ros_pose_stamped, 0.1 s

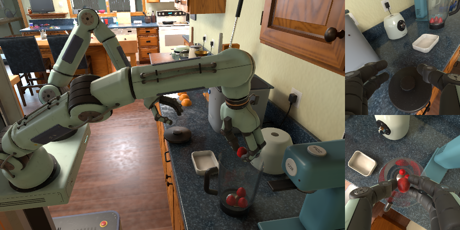R 783 -377 1161, 24 13 -96, 47 -88 0, 21, tips 0 -22 177, 15 21 178, -15 22 178. L 640 94 1040, 71 -52 -48, -67 -71 -21, 64, tips 0 44 177, 15 -42 178, -15 -42 178. Camera 503 -917 1589, 11 88 -47, 99 -14 -2
right_pose: {position: {x: 0.7829, y: -0.3770, z: 1.1608}, orientation: {x: -0.961, y: -0.241, z: -0.134, w: 0.033}}
right_gripper: {position: 0.0213}
right_thumb: {thumb_x: 0.0000, thumb_y: -0.0219, thumb_z: 0.1768}
right_index: {index_x: 0.0152, index_y: 0.0213, index_z: 0.1779}
right_middle: {middle_x: -0.0152, middle_y: 0.0225, middle_z: 0.1783}
left_pose: {position: {x: 0.6397, y: 0.0939, z: 1.0397}, orientation: {x: 0.778, y: -0.366, z: 0.502, w: 0.098}}
left_gripper: {position: 0.0640}
left_thumb: {thumb_x: 0.0000, thumb_y: 0.0440, thumb_z: 0.1766}
left_index: {index_x: 0.0152, index_y: -0.0425, index_z: 0.1782}
left_middle: {middle_x: -0.0152, middle_y: -0.0425, middle_z: 0.1782}

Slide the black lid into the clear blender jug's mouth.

right_pose: {position: {x: 0.7830, y: -0.3769, z: 1.1607}, orientation: {x: -0.961, y: -0.241, z: -0.133, w: 0.033}}
right_gripper: {position: 0.0062}
right_thumb: {thumb_x: 0.0000, thumb_y: -0.0179, thumb_z: 0.1757}
right_index: {index_x: 0.0152, index_y: 0.0189, index_z: 0.1769}
right_middle: {middle_x: -0.0152, middle_y: 0.0182, middle_z: 0.1777}
left_pose: {position: {x: 0.6411, y: 0.0938, z: 1.0190}, orientation: {x: 0.734, y: -0.378, z: 0.550, w: 0.127}}
left_gripper: {position: 0.0642}
left_thumb: {thumb_x: 0.0000, thumb_y: 0.0444, thumb_z: 0.1767}
left_index: {index_x: 0.0152, index_y: -0.0426, index_z: 0.1785}
left_middle: {middle_x: -0.0152, middle_y: -0.0426, middle_z: 0.1785}
